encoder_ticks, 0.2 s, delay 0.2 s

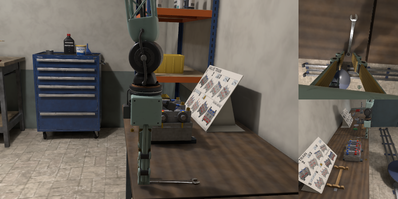R joints 106 53 119 -2 8 -11, -155 -629 32, -1 0 -100, -100 6 1, 34. Torso joints 224. Base. Camera -879 -543 427, 96 -13 -23, -12 -99 3
3257,2648,3405,2028,2135,1922,34,224,0,0,2048

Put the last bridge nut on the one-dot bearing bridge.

3221,2611,3425,2037,2155,1798,34,224,0,0,2048
